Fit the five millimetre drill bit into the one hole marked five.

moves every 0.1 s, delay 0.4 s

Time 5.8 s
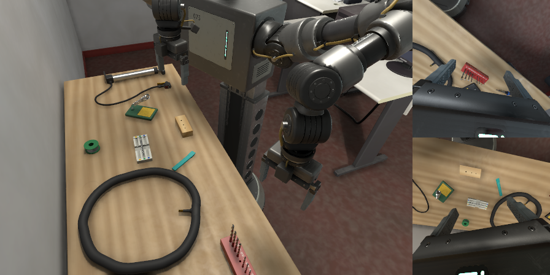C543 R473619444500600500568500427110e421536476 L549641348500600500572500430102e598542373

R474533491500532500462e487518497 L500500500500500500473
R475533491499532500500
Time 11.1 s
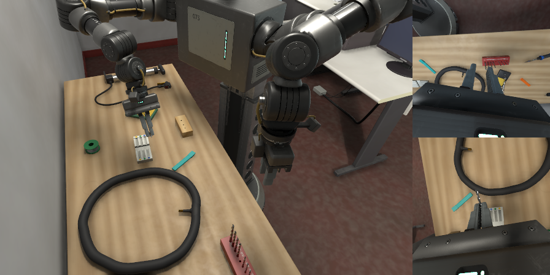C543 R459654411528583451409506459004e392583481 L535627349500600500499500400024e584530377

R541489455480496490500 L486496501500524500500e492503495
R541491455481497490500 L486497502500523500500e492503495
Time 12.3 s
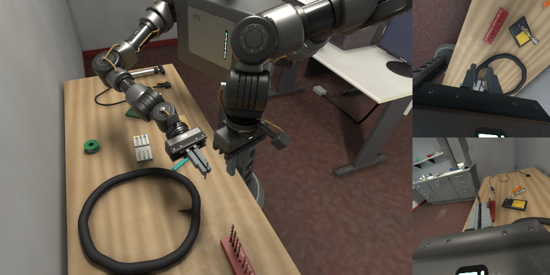C543 R507640358558511419419502442004e426626459 L518623350500600500416500445024e573533372

hold
R502500499
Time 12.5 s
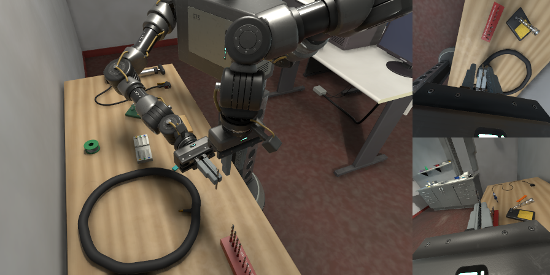C543 R511639353558504419419501442004e430628458 L516623350500600500412500452024e573534371

hold
L500500500
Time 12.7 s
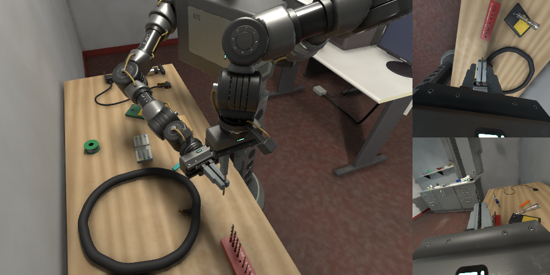C543 R515639350559501419419500441004e436629456 L515623350501600500409500458024e571534371

hold
hold
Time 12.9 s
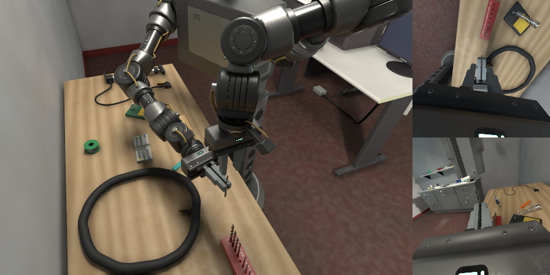C543 R515639349559501419419500441004e437629455 L515623350501600500409501459024e571534371

hold
L500509500
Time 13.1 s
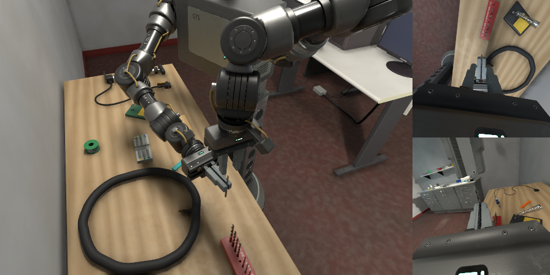C543 R516639349559501419419500441004e437629455 L515623350501600500409500459024e571534371

L500519500
L500523500
L500520500
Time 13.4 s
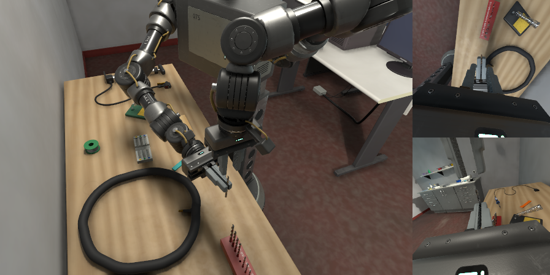C543 R516639349559501419419500441004e437629455 L515623350500600500409500458024e571534371

L500513500
L500508501
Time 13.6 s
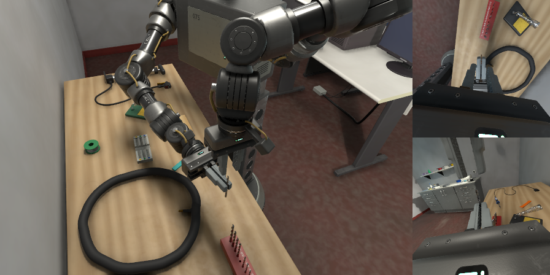C543 R516639349559501419419500441004e437629455 L515625350500600500409500458024e571536369

L500503501
hold
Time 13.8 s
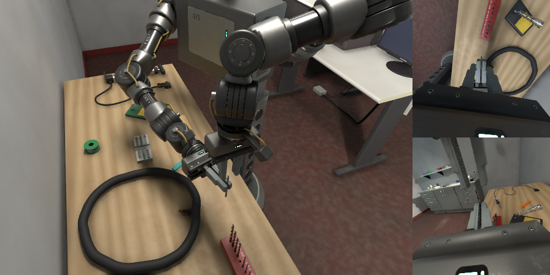C543 R516639349559501419419500441004e437629455 L515630350501600500409501459024e570538368

hold
L500500500500500501476
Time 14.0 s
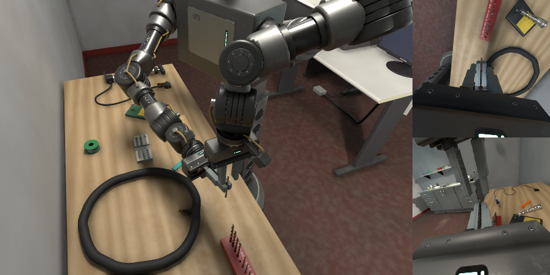C543 R516639349559501419419500441004e437629455 L515632350501600500409501459024e570538368

hold
hold
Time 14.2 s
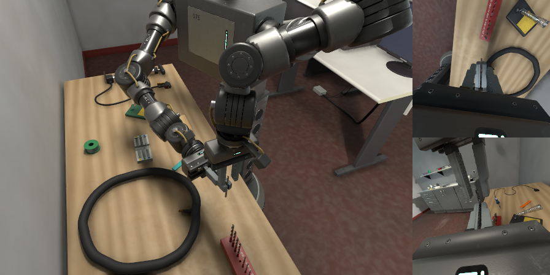C543 R516639349559501419419500441004e437629455 L515633350501600500409501458024e570539367

hold
hold
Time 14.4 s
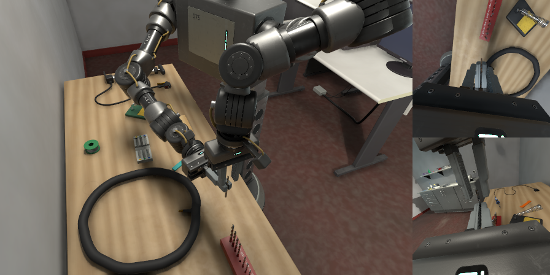C543 R516639349559501419419500441004e437629455 L515633350500600500409500458024e570539367

R499500500500500499500
hold
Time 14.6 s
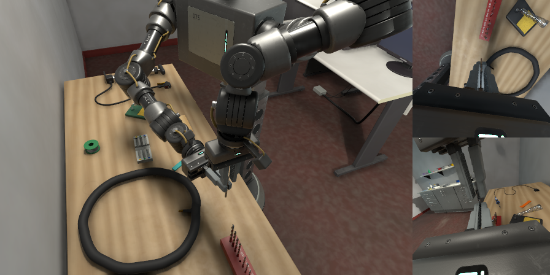C543 R516639349559501419419500441004e437629455 L515633350500600500409500458004e571539367

hold
R500500501500501500540
R499500501500501500540
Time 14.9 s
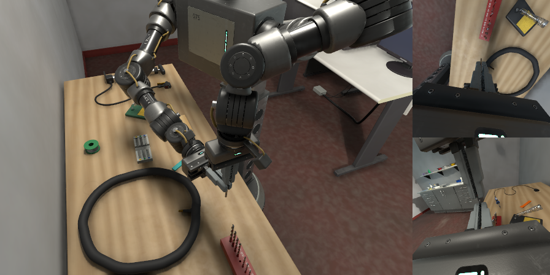C543 R516639349559501419419500441004e437629455 L515633350500600500409500458004e571539367

R500500500500500500540
R500500500500500500540
